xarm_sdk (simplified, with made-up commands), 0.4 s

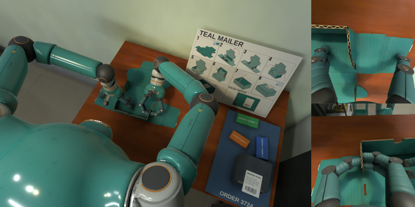R 375 -77 785, -74 -1 -67, -1 100 0, 0, tips 0 -10 129, 12 5 131, -12 5 130. L 398 98 760, 0 -1 -100, -1 100 -1, 126, tips 0 86 139, 12 -83 141, -12 -83 141. Base. Camera 22 -250 1644, 43 17 -89, 34 -94 -1
right.set_servo_cartesian([374.8, -77.2, 784.6, -180.0, -48.0, -179.4])
right.set_gripper_position(0)
right.move_thumb(0.0, -9.7, 129.1)
right.move_index(11.5, 4.8, 130.6)
right.move_middle(-11.5, 5.2, 130.5)
left.set_servo_cartesian([398.0, 97.9, 760.3, -179.6, 0.1, -179.5])
left.set_gripper_position(850)
left.move_thumb(0.0, 85.8, 139.5)
left.move_index(11.5, -83.2, 141.4)
left.move_middle(-11.5, -83.2, 141.4)
base.move(0.0, 0.0, 0.0)

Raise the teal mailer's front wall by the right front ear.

right.set_servo_cartesian([378.8, -77.1, 780.0, -180.1, -54.5, -179.3])
right.move_thumb(0.0, 5.2, 118.5)
right.move_index(11.5, -8.2, 120.6)
right.move_middle(-11.5, -7.9, 122.1)
left.set_servo_cartesian([394.9, 99.5, 749.7, -180.3, -0.5, -179.9])
left.move_thumb(0.0, 82.4, 141.3)
left.move_index(11.5, -81.6, 142.6)
left.move_middle(-11.5, -81.6, 142.5)
